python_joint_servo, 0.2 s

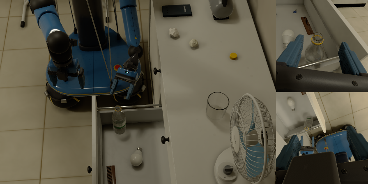R joints -17 57 58 0 -115 28, 679 -28 945, 0 0 -100, -19 -98 0, 94. L joints 7 -9 68 -80 29 -115, 498 156 585, 84 -39 -38, -42 -91 0, 70. Torso joints 568. Camera 1577 178 2143, -57 3 -82, 7 100 -1
right.servo_j([-0.303, 1.000, 1.010, 0.002, -2.010, 0.497])
right.gripper.move(0.094)
left.servo_j([0.116, -0.156, 1.178, -1.393, 0.514, -2.004])
left.gripper.move(0.070)
torso.move(0.568)

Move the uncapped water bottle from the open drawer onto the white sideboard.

right.servo_j([-0.303, 1.000, 1.007, 0.002, -2.008, 0.497])
left.servo_j([0.078, -0.051, 1.005, -1.238, 0.499, -2.158])
